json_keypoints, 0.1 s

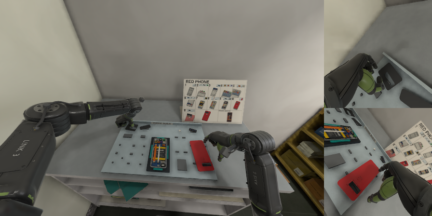R 424 -219 71, 1 0 -100, 90 43 1, 61, tips 15 -5 125, 15 98 125, 6 44 74, -10 40 66, -22 39 59. L 570 262 38, -2 -4 -100, -29 -96 5, 15, tips 17 -26 106, 17 -68 107, 6 -43 74, -10 -40 66, -22 -39 59. Base. Camera 109 6 558, 79 6 -61, 7 -100 0
{"right": {"points": [423.1, -219.5, 190.9, 388.1, -236.6, 70.5, 460.6, -201.6, 71.4], "thumb": [15.2, -4.7, 124.5], "index": [15.1, 98.1, 125.3], "middle": [6.2, 43.7, 74.2], "ring": [-9.9, 40.0, 65.8], "little": [-21.6, 39.3, 59.4]}, "left": {"points": [572.7, 267.1, 158.1, 565.5, 245.2, 39.1, 575.4, 278.4, 37.4], "thumb": [17.2, -26.3, 106.1], "index": [17.1, -68.4, 107.4], "middle": [6.4, -43.3, 74.0], "ring": [-10.1, -39.9, 65.9], "little": [-21.6, -39.3, 59.2]}, "base": [0.0, 0.0, 0.000]}

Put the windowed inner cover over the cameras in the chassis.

{"right": {"points": [423.3, -220.1, 191.4, 388.1, -236.8, 71.0, 460.6, -201.9, 71.9], "thumb": [15.4, -4.0, 124.7], "index": [15.0, 98.7, 125.7], "middle": [6.1, 43.7, 74.3], "ring": [-10.0, 40.6, 65.0], "little": [-21.1, 39.1, 59.2]}, "left": {"points": [575.1, 265.7, 155.0, 569.8, 243.3, 35.9, 576.5, 277.2, 34.3], "thumb": [17.2, -26.1, 106.2], "index": [17.6, -68.1, 107.1], "middle": [6.4, -43.3, 74.1], "ring": [-10.2, -39.9, 66.0], "little": [-21.3, -39.3, 59.3]}}
